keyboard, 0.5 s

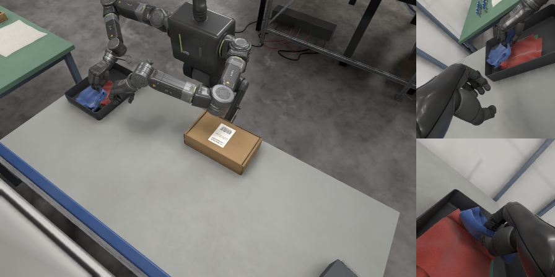R -513 980 1023, -25 89 -37, -50 -45 -74, 0, tips 14 43 122, 18 59 126, 4 58 125, -13 53 122, -28 54 110. L -337 881 854, -10 99 3, 96 10 -27, 30, tips 15 -24 124, 21 -69 125, 4 -70 126, -12 -70 121, -27 -72 109. Base. Camera 1883, 2 80 59, 100 -3 0

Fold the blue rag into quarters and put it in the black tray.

R> d13 f2 w20 i1 l1 L> x1
